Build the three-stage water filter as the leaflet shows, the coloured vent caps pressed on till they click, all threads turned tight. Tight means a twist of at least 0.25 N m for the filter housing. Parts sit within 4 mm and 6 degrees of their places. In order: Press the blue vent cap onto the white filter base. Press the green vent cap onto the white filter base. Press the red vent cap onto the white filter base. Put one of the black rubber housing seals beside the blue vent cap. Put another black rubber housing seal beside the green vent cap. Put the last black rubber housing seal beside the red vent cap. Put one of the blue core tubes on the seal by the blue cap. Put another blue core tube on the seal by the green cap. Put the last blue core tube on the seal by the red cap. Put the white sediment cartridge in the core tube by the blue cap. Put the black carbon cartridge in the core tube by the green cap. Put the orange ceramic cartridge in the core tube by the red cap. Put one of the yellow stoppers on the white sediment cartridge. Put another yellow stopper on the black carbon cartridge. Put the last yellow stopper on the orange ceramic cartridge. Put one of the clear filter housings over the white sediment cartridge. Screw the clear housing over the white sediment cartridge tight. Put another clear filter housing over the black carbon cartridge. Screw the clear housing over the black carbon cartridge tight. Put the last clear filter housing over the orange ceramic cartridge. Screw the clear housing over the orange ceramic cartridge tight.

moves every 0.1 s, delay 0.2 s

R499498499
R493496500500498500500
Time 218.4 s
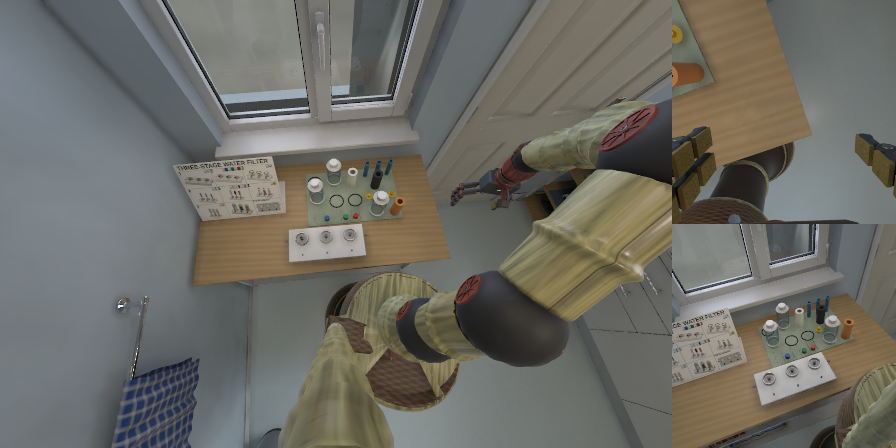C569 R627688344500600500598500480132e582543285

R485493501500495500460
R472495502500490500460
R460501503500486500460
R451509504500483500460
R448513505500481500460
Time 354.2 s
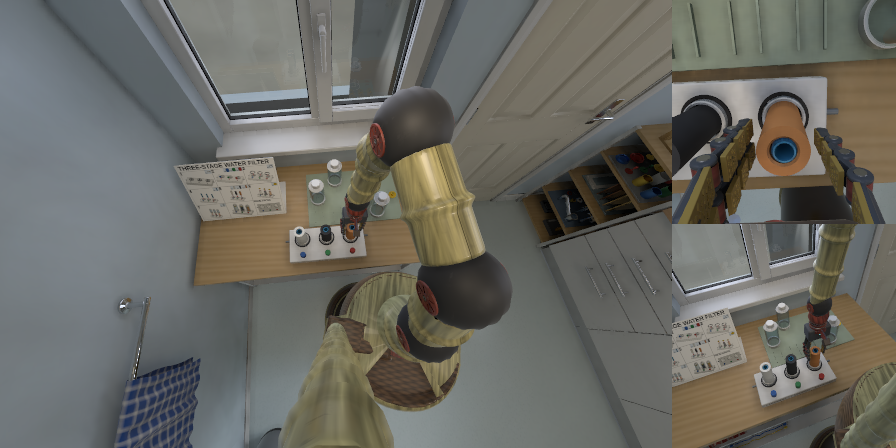C569 R519732336500600500600500509062e528561309

R518464516500500500468
R529472528
R537482536
R540488540
R541492540
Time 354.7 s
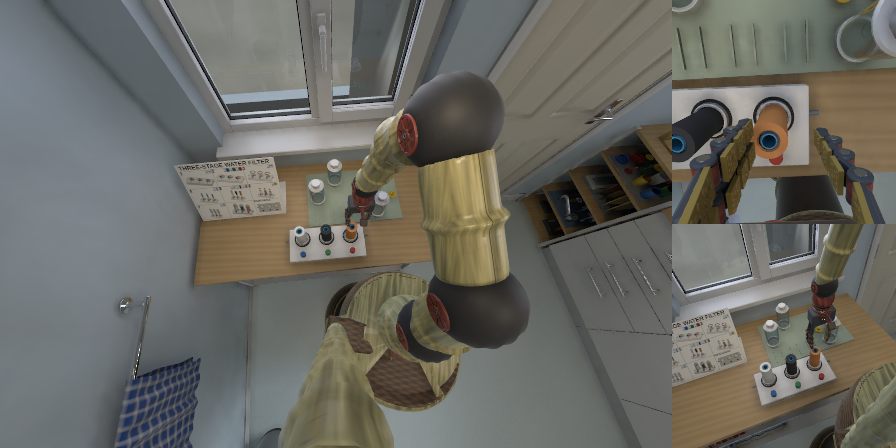C569 R527715346499600500600501509061e538551303

R541493539
R541493539
R541493539
R541495539
R541496539
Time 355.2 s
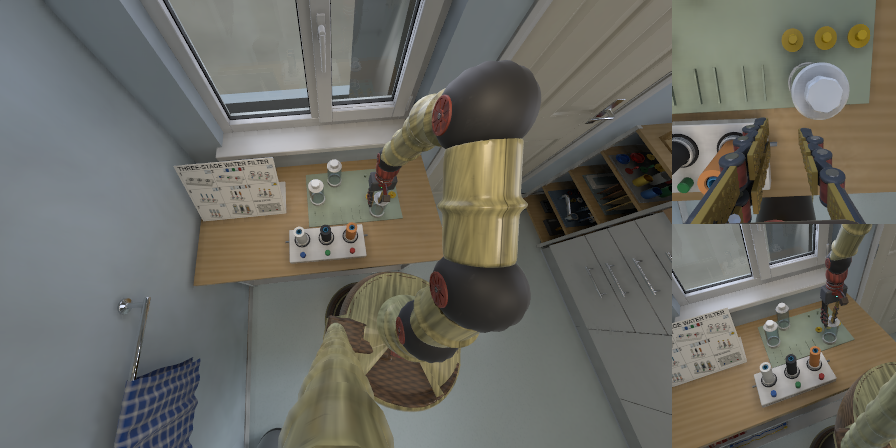C569 R547712365499600500600501509030e550554310

R541499540
R540503540
R537513536
R532526531
R523539521
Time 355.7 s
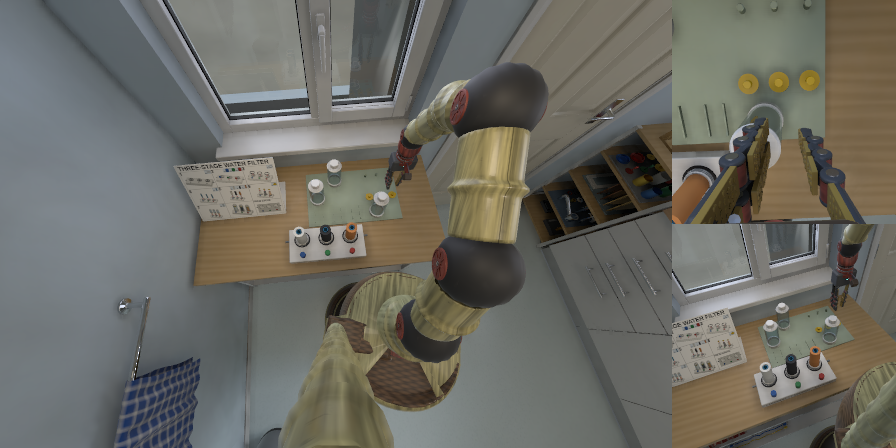C569 R564712384499600499600501509030e558560318

R512549510
R504552501
R500551497
R500544498
R500535498
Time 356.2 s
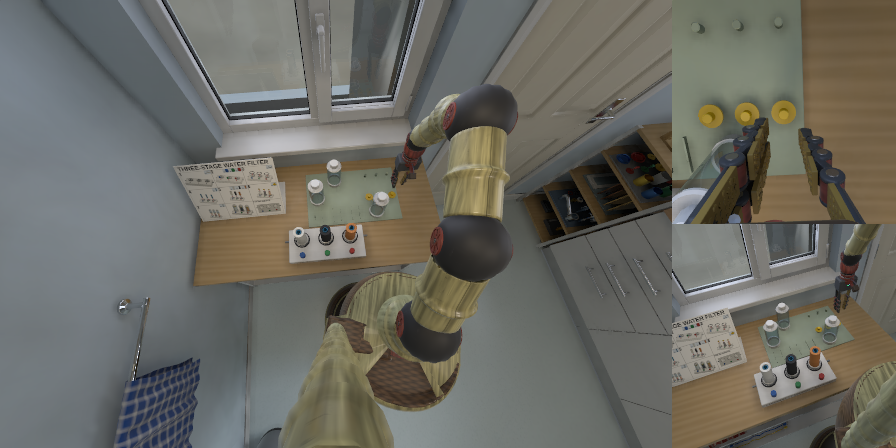C569 R574732393500600499600500509030e564578330

R500522498
R500509498
hold
hold
hold
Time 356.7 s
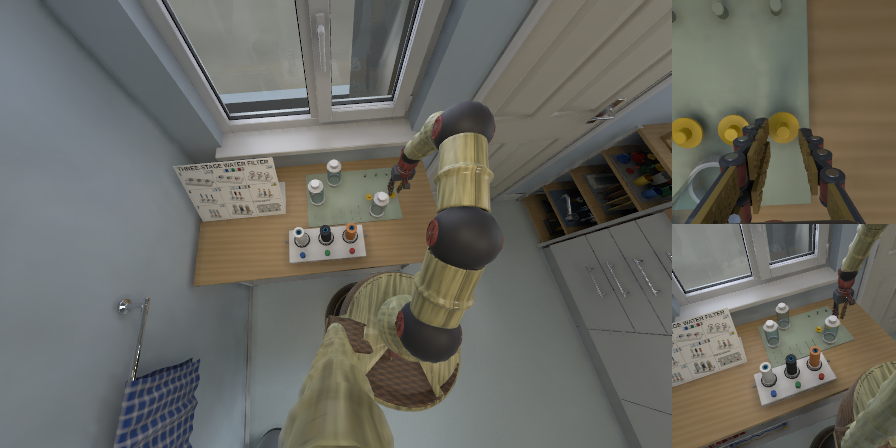C569 R574748393500600500600500509030e565589335

R500507499
R500515498500501500477
R500518497
R500513499
R500506500
